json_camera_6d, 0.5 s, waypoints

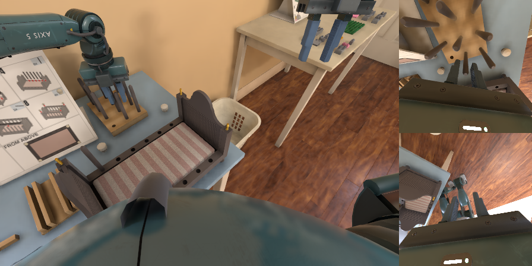R 240 -163 384, -1 79 61, 100 3 -2, 35. L -254 -107 574, 0 62 79, 97 -19 15, 26. Base. Head -12 52. Camera 503, 0 -61 -79
{"right": {"position": [0.240, -0.163, 0.384], "rotation": [0.040, -0.609, 0.792, 0.999, 0.034, -0.024], "gripper": 0.035}, "left": {"position": [-0.254, -0.107, 0.574], "rotation": [-0.242, -0.763, 0.599, 0.970, -0.188, 0.152], "gripper": 0.026}, "base": [0.000, 0.000, 0.000], "head": [-0.211, 0.909]}

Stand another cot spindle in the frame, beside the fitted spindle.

{"right": {"position": [0.240, -0.163, 0.384], "rotation": [0.041, -0.610, 0.791, 0.999, 0.035, -0.024], "gripper": 0.035}, "left": {"position": [-0.254, -0.106, 0.576], "rotation": [-0.242, -0.765, 0.597, 0.970, -0.188, 0.152], "gripper": 0.001}, "base": [0.000, 0.000, 0.000], "head": [-0.211, 0.908]}
